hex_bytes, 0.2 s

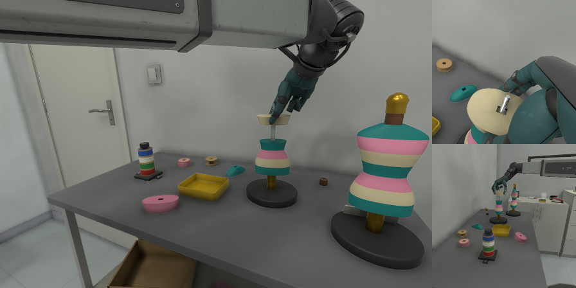R 150 68 519, -40 91 13, 30 0 95, 53, tips 16 14 122, 23 83 123, 6 81 123, -8 29 64, -17 31 57. Base. Camera 1094, -1 25 97, 100 4 0

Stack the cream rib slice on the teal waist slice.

7788029248008008009667F480280B800800800800800800800800800800800800800800800
